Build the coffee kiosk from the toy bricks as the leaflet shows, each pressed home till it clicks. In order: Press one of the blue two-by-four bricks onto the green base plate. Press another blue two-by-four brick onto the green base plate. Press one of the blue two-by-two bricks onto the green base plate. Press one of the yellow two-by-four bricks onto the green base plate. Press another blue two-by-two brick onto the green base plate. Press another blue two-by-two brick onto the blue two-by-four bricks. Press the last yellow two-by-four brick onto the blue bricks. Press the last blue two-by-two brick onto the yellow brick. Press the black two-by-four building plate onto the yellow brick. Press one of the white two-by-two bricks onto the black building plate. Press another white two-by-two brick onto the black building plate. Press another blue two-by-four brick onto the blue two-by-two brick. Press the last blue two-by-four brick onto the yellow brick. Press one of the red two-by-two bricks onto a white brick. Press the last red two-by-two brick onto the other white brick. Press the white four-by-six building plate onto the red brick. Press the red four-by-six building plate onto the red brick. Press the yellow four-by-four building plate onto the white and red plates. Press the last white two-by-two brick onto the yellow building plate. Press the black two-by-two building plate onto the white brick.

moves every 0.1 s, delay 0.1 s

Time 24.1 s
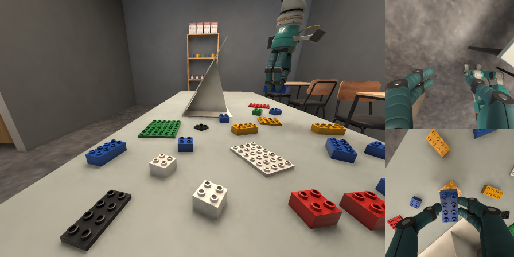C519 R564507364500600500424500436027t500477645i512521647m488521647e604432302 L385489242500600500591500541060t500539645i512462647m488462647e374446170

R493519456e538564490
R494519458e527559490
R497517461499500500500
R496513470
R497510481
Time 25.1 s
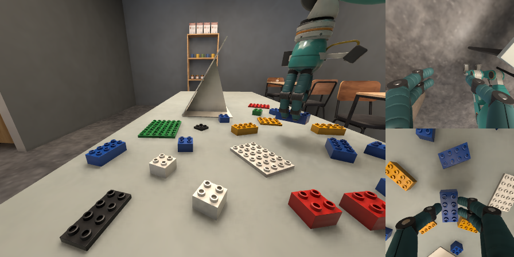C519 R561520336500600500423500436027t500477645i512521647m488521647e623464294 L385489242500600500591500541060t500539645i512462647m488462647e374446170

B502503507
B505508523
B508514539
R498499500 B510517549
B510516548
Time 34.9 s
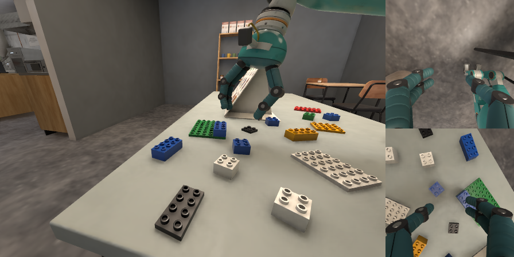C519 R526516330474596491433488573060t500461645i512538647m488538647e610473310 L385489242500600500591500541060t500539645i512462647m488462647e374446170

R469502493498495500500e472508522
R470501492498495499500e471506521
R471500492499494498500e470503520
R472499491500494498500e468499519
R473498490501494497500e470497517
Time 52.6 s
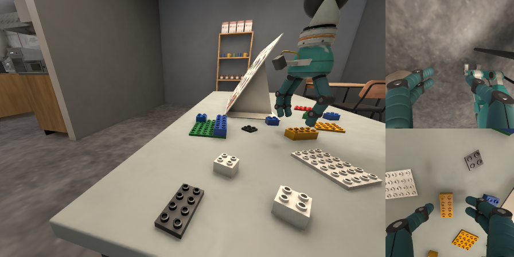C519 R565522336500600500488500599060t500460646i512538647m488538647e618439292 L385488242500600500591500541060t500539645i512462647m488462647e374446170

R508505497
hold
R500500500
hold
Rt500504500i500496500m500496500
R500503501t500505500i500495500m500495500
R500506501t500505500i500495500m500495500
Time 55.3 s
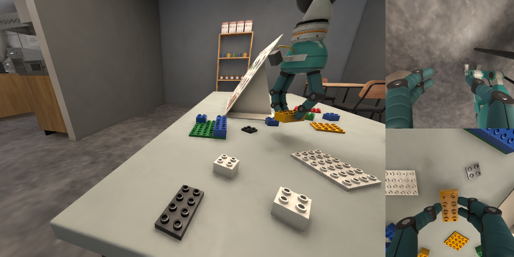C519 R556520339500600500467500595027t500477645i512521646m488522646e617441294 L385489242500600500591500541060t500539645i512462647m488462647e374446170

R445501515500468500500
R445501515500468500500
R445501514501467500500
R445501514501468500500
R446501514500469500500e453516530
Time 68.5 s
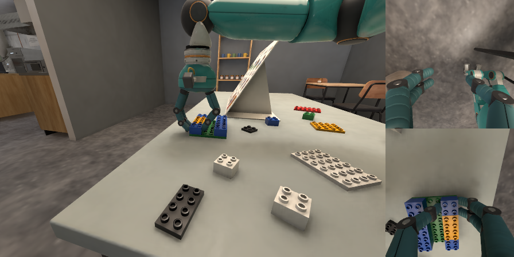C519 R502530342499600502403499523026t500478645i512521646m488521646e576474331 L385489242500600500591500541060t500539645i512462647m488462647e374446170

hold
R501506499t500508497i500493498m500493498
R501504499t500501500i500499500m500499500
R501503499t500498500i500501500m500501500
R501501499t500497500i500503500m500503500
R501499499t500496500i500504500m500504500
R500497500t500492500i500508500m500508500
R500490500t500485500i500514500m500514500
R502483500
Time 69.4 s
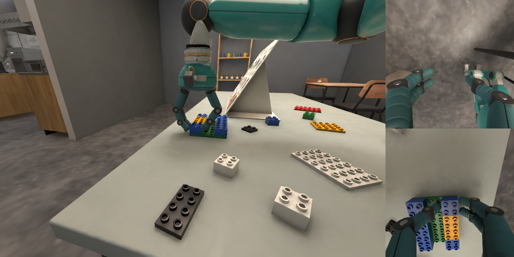C519 R502529341500600501403499522036t500473645i512526646m488526646e576473331 L385488242500600500591500541060t500539645i512462647m488462647e374446170

R514480500
R528481500
R543488501499499500500
R553497500
R557501500499499499500
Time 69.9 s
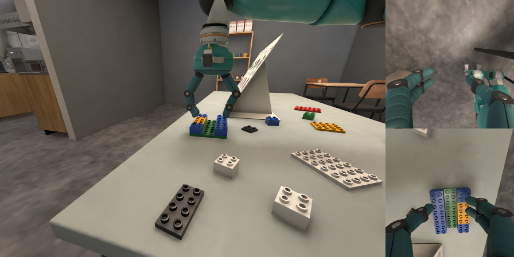C519 R514520341499600501402499522060t500460645i512538646m488538646e588467327 L385488242500600500591500541060t500539645i512462647m488462647e374446170

R557501500499498499500
R557501500
R555502503500499500500
R548503517502499499500
R540504532504499498500
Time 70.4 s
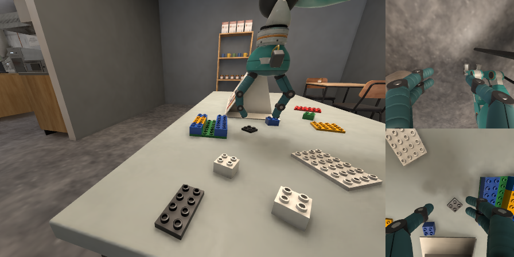C519 R545521342500600501402500519061t500460645i512538646m488538646e611452307 L385488242500600500591500541060t500539645i512462647m488462647e374446170

R531506538505499498500
R524506535505499498500
R516507525
R510507516
R505505508
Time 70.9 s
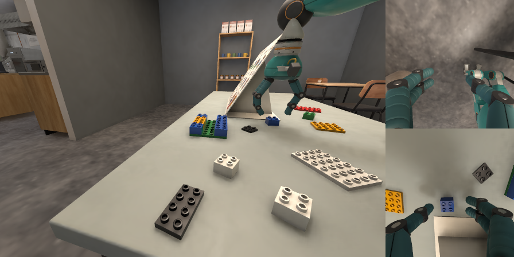C519 R561524359502600508402501517061t500460645i512538646m488538646e613450304 L385488242500600500591500541060t500539645i512462647m488462647e374446170

hold
hold
hold
R500503500t500504500i500496500m500496500
R501506500t500510500i500495500m500495500
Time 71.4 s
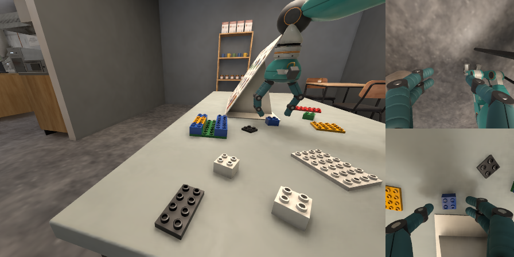C519 R563525361503600508402501518061t500460645i512538646m488538646e613451304 L385488242500600500591500541060t500539645i512462647m488462647e374446170

R502511500t500505500
R501513501t500504500i500495500m500495500
R500511501t500503500i500495500m500495500
R500508501i500495500m500495500
Ri500498500m500498500
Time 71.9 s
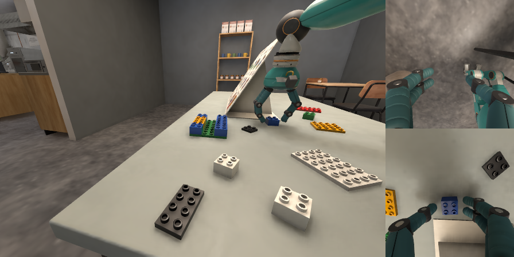C519 R563531361503600508402501518047t500468645i512532646m488532646e613452305 L385488242500600500591500541060t500539645i512462647m488462647e374446170

R500501500t500508499i500494499m500494499
Rt500502500i500498500m500498500
Rt500507499i500493499m500494499
Rt500502501i500497501m500497501
Rt500508501i500491501m500490501
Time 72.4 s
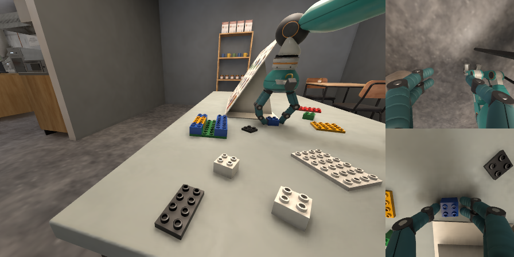C519 R563532361503600508402501518036t500473645i512526646m488527646e612453305 L385488242500600500591500541060t500539645i512462647m488462647e374446170

R499500500t500502500i500498500m500498500
Rt500509497i500492498m500493498
R499499500t500516494i500489496m500489496
R498493496t500516494i500488496m500488496
R495485490t500516494i500487496m500487496
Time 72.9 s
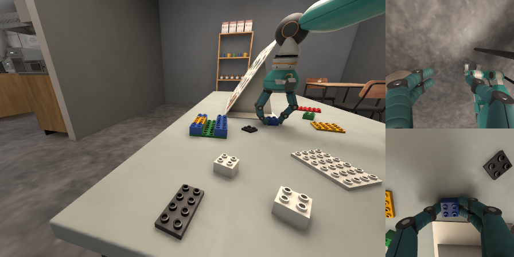C519 R563532361503600508402501518027t500478645i512522647m488522646e612453306 L385488242500600500591500541060t500539645i512462647m488462647e374446170

R488480478t500516494i500486496
R479479467
R464484467498500501500
R451489473497501502500e487514520
R444495480496502501500e475523533
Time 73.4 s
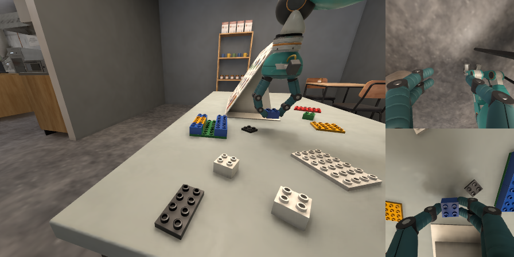C519 R552522349502600508402501518026t500479645i512522647m488522646e613450304 L385488242500600500591500541060t500539645i512462647m488462647e374446170

R442497485496502501500e467530538
R446499486496501501500e463528535
R453501488497501501500
R466504490498501501500
R479506492
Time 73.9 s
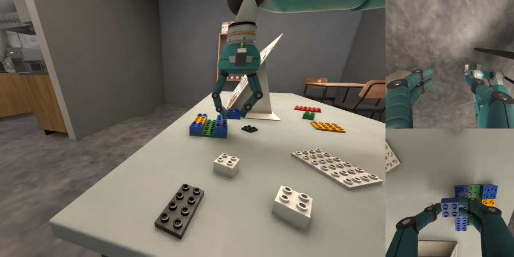C519 R523520339500600501402500520026t500479645i512522647m488522646e596463322 L385488242500600500591500541060t500539645i512462647m488462647e374446170

R491505496
hold
hold
hold
hold
R500501499504501500500
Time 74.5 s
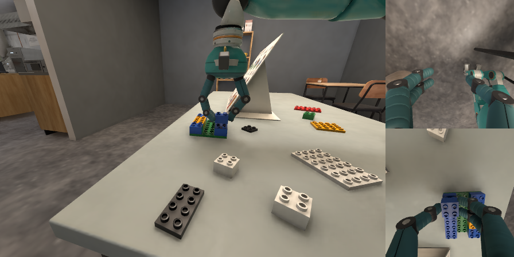C519 R517522337500600500402500521026t500479645i512522647m488522646e591466325 L385488242500600500591500541060t500539645i512462647m488462647e374446170

R500503498507501500500
R501505499505501499500
R501505501
R500504500
R500502498
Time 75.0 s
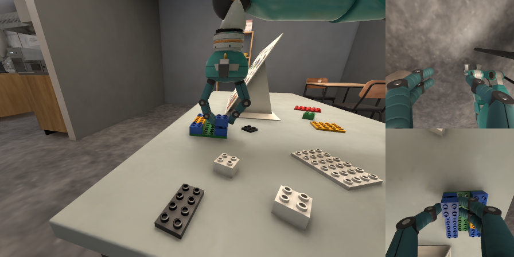C519 R518524337501600507403499522026t500479645i512522647m488522646e592466324 L385488242500600500591500541060t500539645i512462647m488462647e374446170

R499501498
R498501500
R499502501
R501503501
R501507501
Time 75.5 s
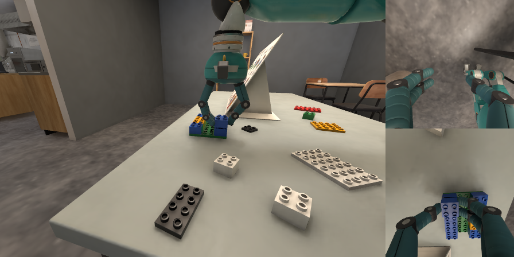C519 R517525337501600507403499522026t500479645i512522647m488522646e591467325 L385488242500600500591500541060t500539645i512462647m488462647e374446170

R501511500
R501510500
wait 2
R501506501t500508498i500493498m500493498
R501504501t500500501i500499500m500499500
R501503501t500499500i500501500m500501500
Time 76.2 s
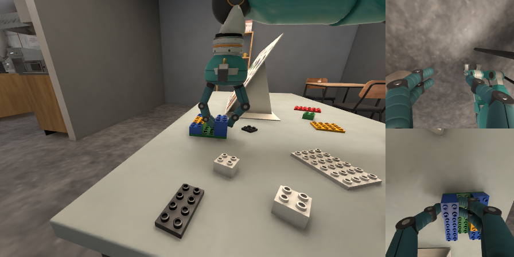C519 R517526337500600507403499522026t500478645i512522646m488522646e592467325 L385488242500600500591500541060t500539645i512462647m488462647e374446170

R501501500t500497500i500503500m500503500
R501499500t500497499i500504500m500504500
R500496500t500492500i500509500m500508500
R500490501t500486500i500514500m500514500
R500483501t500487501
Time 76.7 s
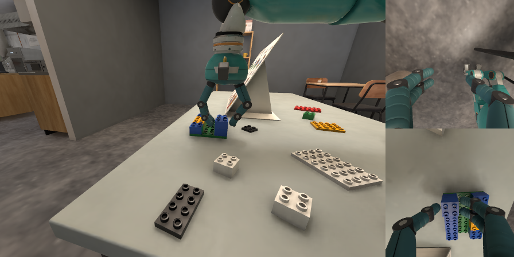C519 R517525337501600507403499522039t500472645i512529647m488528646e591467325 L385488242500600500591500541060t500539645i512462647m488462647e374446170

R500475500
R500470500
R500473500
R500482500
R500491500
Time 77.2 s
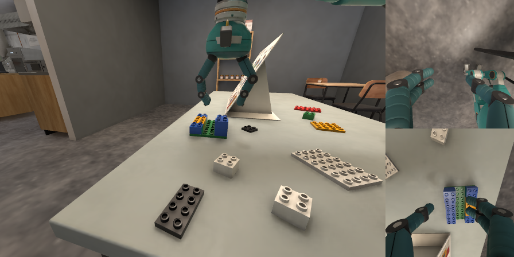C519 R517511337501600507403499522060t500461646i512538647m488538646e591462325 L385488242500600500591500541060t500539645i512462647m488462647e374446170

hold
hold
hold
B500501497
B500505489
B500512478
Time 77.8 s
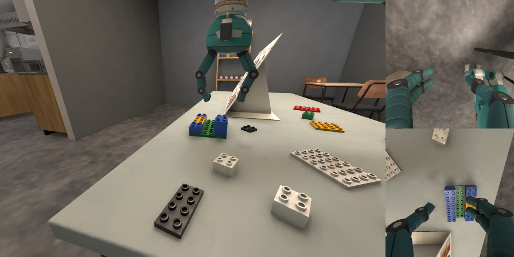C519 R517510337501600507403499522060t500461646i512538647m488538646e591461325 L385488242500600500591500541060t500539645i512462647m488462647e374446169

B501518467
B501523457
B502527449
B502530443
B502533438
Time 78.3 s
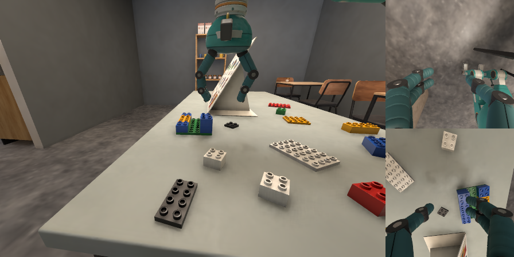C519 R517510337501600507403499522060t500461646i512538646m488538646e590461327 L385488242500600500591500541060t500539645i512462647m488462647e376446168

B503534435
B503534434
B503533436
B502532439
B502529446
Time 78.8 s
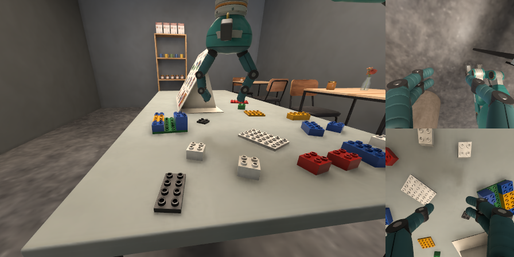C519 R517510337501600507403499522060t500461646i512538647m488538646e590461327 L385488242500600500591500541060t500539645i512462647m488462647e377446168

B502525453
B501519462
B501514471
B500509482
hold
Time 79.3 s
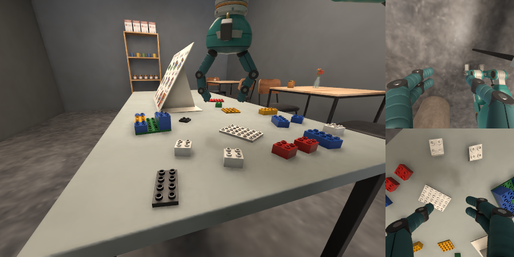C519 R517510337501600507403499522060t500461646i512538646m488538646e591461325 L385488242500600500591500541060t500539645i512462647m488462647e375446169

hold
hold
hold
hold
R506501506500504500500
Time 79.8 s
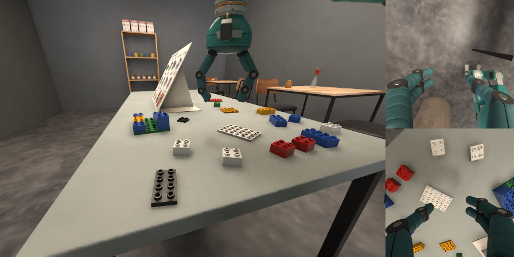C519 R517510337501600507403499522060t500461646i512538647m488538646e591461325 L385488242500600500591500541060t500539645i512462647m488462647e374446170

R514503514500508500500
R523506524499513501500
R530507531499517501500
R536508537499521501500
R539509541499523501500
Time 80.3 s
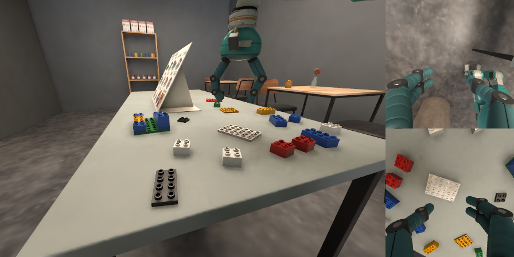C519 R529513349501600505410499544060t500461646i512538647m488538646e597460320 L385488242500600500591500541060t500539645i512462647m488462647e374446170

R541510543499524501500
R541510543500524500500
R541509542500524500500
R541509543500524501500
R541510543499523501500e496504505
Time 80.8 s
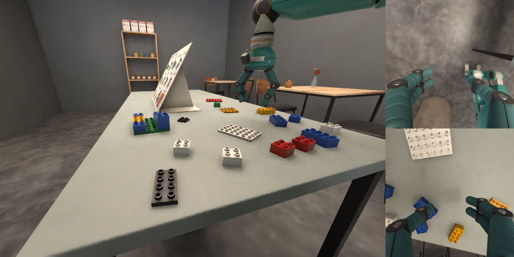C519 R552518372501600502440499580060t500461646i512538646m488538646e603460316 L385488242500600500591500541060t500539645i512462647m488462647e374446170

R540509542499523500500
R536508539500521500500
R531509533500518500500
R523509524501510500500
R514509515501503499500
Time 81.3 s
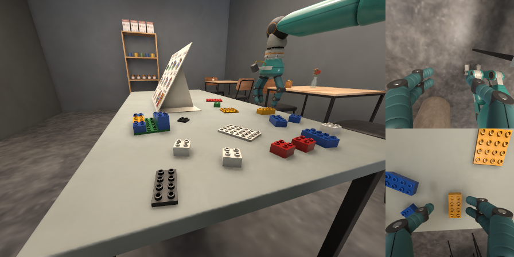C519 R572523392499600499475501597060t500461646i512538646m488538646e597464321 L385488242500600500591500541060t500539645i512462647m488462647e374446170

R506505507
hold
hold
hold
R499503500t500504500i500496500m500496500
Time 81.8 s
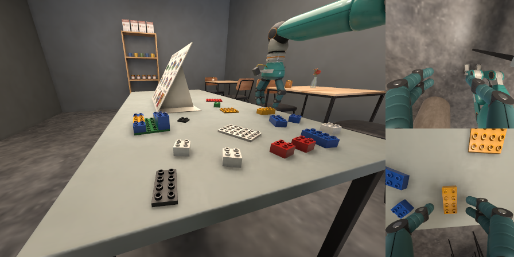C519 R575525395500600500475500597060t500461646i512538646m488538646e594466323 L385488242500600500591500541060t500539645i512462647m488462647e374446170

R498507500t500505500i500495500m500495500
R498512499t500505500i500495500
R500515499t500505500i500495500m500495500
R500512500t500505500i500495500m500495500
R500508500i500495500
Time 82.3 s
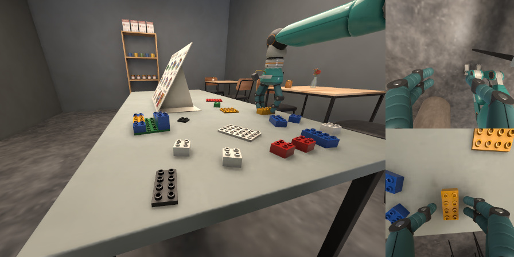C519 R574531395500600500475500597049t500467646i512533647m488533646e594468323 L385488242500600500591500541060t500539645i512462647m488462647e374446170

Ri500498500m500499500
Rt500508498i500494499m500495499
Rt500503499i500498500m500498500
Rt500499500i500499500
R500500501t500502501i500497501m500498501
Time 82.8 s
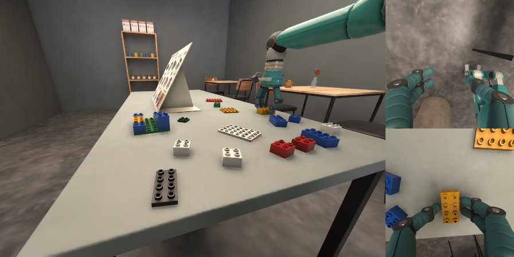C519 R574532395500600500475500597037t500473645i512527646m488528646e594469323 L385488242500600500591500541060t500539645i512462647m488462647e374446170

Rt500509501i500490501m500489501
R499500501t500505500i500496500m500495500
Rt500507498i500493498m500493498
R500499500t500516493i500487495m500488496
R500491500t500526488i500479492m500481493
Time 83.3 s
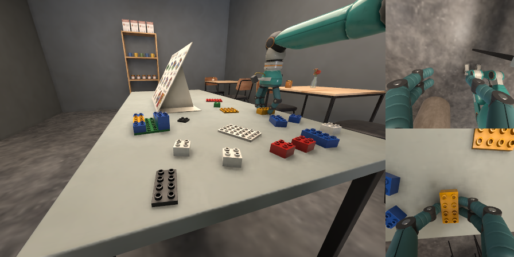C519 R574532395500600500475500597028t500477645i512522647m488522646e594469323 L385488242500600500591500541060t500539645i512462647m488462647e374446170

R498481499500499500500t500526488i500479492m500481493
R487473495500494500500i500478492m500480493
R474470491500487500500
R458479485500479500500e498489501
R446491481500473500500
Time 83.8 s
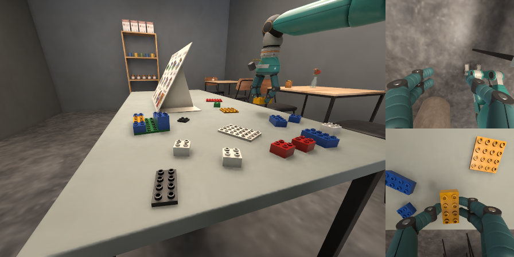C519 R566520393500600501462500592025t500479644i512521646m488522646e594465323 L385488242500600500591500541060t500539645i512462647m488462647e374446170

R441497479499471500500
R441498479499470500500
R440497479499470501500
R440496479499471501500
R440496479500471500500e470504513
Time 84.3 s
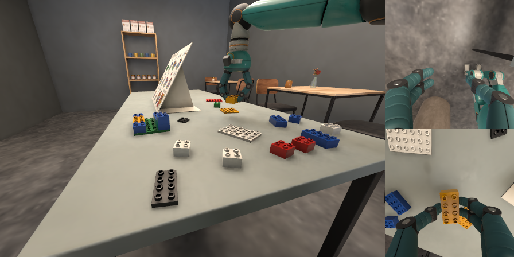C519 R533518381500600500418500557025t500479644i512521646m488522646e587466327 L385489242500600500591500541060t500539645i512462647m488462647e374446170

R441497479500470500500e468503512
R442497480499470500500e463501512
R441497480499471501500
R440496479500471501500
R441496479500471500500
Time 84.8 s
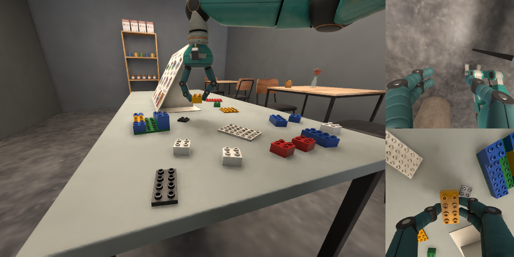C519 R500515370499600500400499504025t500479644i512521646m488522646e568467334 L385488242500600500591500541060t500539645i512462647m488462647e374446170

R446498481500473500500
R453500484500477500500
R466504488500487501500
R479507492500496501500
R491505497
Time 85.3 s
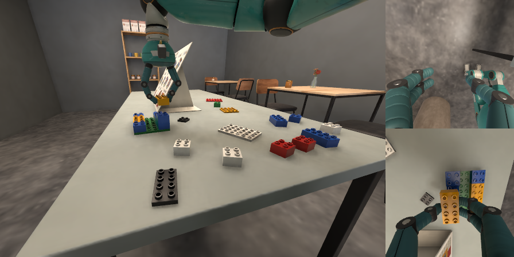C519 R475516361500600499406499465025t500479644i512521646m488522646e546469335 L385488242500600500591500541060t500539645i512462647m488462647e374446170

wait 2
R500500500
hold
R500502500500500501500
R501505500500501502500
R502512501
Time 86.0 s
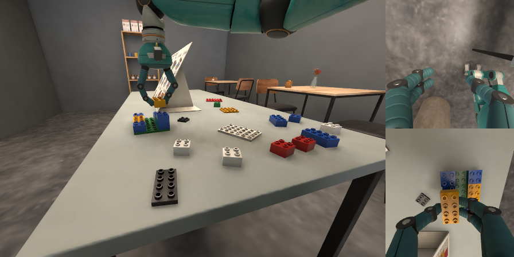C519 R474517360499600499406499465025t500479644i512521646m488522646e544470335 L385488242500600500591500541060t500539645i512462647m488462647e374446170

R501517501e502505500
R500516500
R500510499
R499506498
R500503498
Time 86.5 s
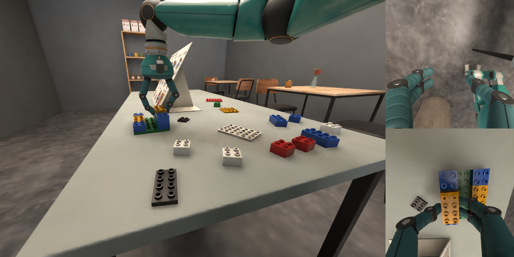C519 R474524361498600500406498466025t500479644i512521646m488522646e545473335 L385488242500600500591500541060t500539645i512462647m488462647e374446170

hold
R502501500
R502502500
R500504501
R499508501
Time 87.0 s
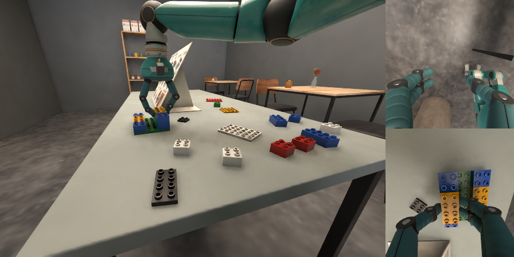C519 R474525360497600500406497466025t500479644i512522646m488522646e546473335 L385488242500600500591500541060t500539645i512462647m488462647e374446170

R500513500
R500517500
R500521500
R500519500
hold
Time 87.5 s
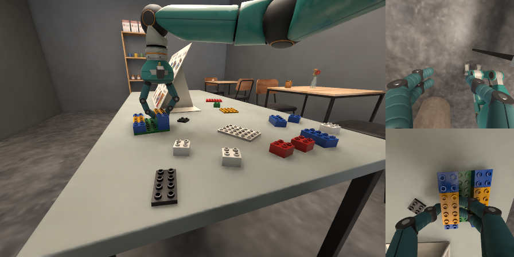C519 R474526361497600500406497466025t500479644i512521646m488521645e546475335 L385488242500600500591500541060t500539645i512462647m488462647e374446170

hold
R500513500t500519493i500484496m500485496
R500509500t500507498i500495499m500495499
R500505500t500499500i500501500m500501500
R501501500500500499500t500498500i500502500m500502500
R500498500t500497500i500503500m500503500
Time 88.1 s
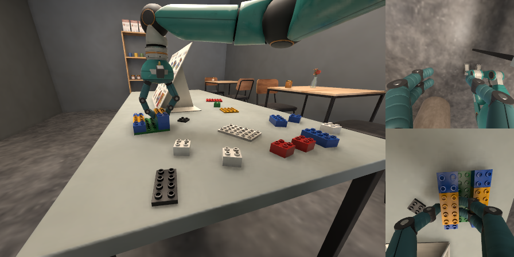C519 R474526360497600500406497466028t500477644i512522646m488523646e546474335 L385488242500600500591500541060t500539645i512462647m488462647e374446170

R500495501t500496500i500503500m500504500
R500489500t500487501i500513500m500513500
R502482500500501500500t500487502i500514501m500513501
R514478501500504500500t500489501m500511501
R529479502500508499500
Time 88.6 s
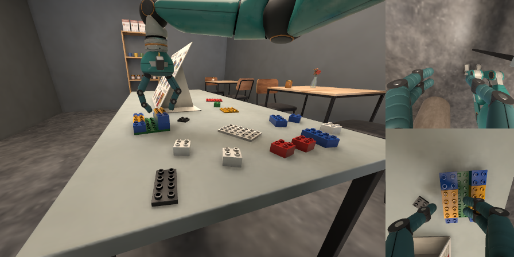C519 R475520360498600500405498467053t500464645i512535647m488535646e546472335 L385488242500600500591500541060t500539645i512462647m488462647e374446170

R544487503500513499500e538492500
R554496504500516499500e548493497
R558502504499516499500e551495493
R559504504499516499500
R559504504499517499500
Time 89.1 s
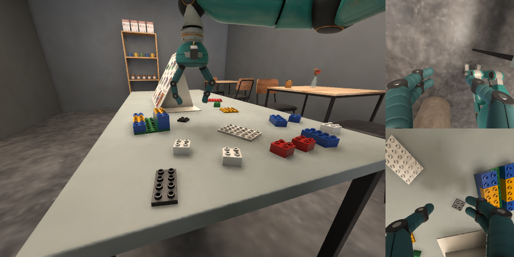C519 R502516362499600501400500493060t500461645i512538647m488538647e568468333 L385488242500600500591500541060t500539645i512462647m488462647e374446170

R558505504499517499500
R558505504500516500500
R558505504500516500500
R558505504500517500500
R558506504499517500500
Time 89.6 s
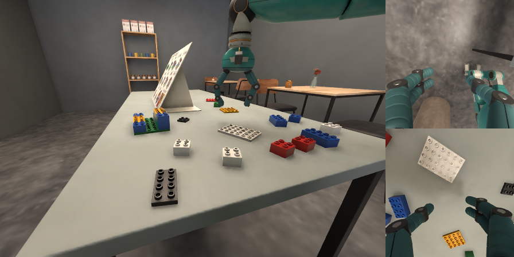C519 R535519364500600501403500525060t500461645i512538647m488538647e594464323 L385488242500600500591500541060t500539645i512462647m488462647e374446170

R559505505499517499500
R559505505500516499500
R558505504500516500500
R557505504500516500500
R552505504500515500500
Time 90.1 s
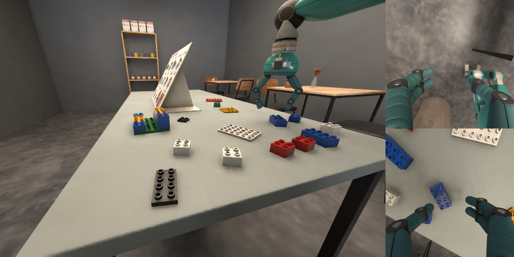C519 R567522367500600500416500555060t500461645i512538647m488538647e610454308 L385488242500600500591500541060t500539645i512462647m488462647e374446170

R545506503500513500500
R533507502
R520508501500502499500
R509505501
hold
